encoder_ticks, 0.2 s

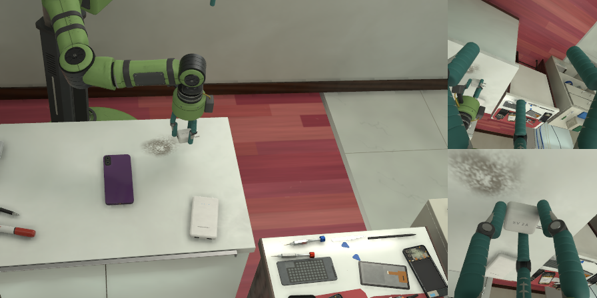R joints 76 50 -65 79 -102 102 -155, 541 -333 66, 0 0 -100, -1 100 0, 42. L joints 122 5 -86 77 -60 103 -103, 411 -46 290, 0 0 -100, 0 100 0, 102. Torso joints 776. Camera 979 -1334 1323, -20 61 -77, 89 44 13
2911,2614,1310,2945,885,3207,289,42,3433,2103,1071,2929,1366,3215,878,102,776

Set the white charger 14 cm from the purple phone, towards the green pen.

2879,2742,1332,3037,918,3202,315,3,3433,2103,1071,2930,1365,3215,878,102,776
